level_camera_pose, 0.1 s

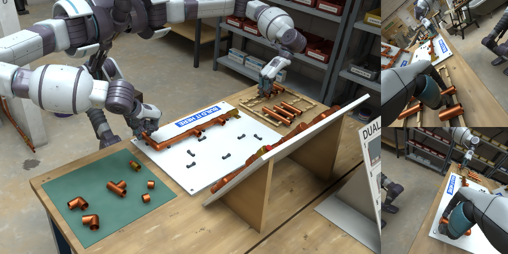R -136 769 1054, -11 99 13, 80 1 60, 9, tips 22 37 153, 24 77 154, 9 55 79. L 370 776 1407, 0 100 0, 72 0 70, 5, tips 22 -42 153, 24 -78 155, 9 -56 79. Base. Camera 1607, 2 57 82, 100 -4 0
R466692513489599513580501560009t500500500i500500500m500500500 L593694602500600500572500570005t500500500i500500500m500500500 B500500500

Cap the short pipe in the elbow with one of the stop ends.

R466693513490599513580501560000t502516495i503484495 L593694602500600500572500570000t502482495i502517495
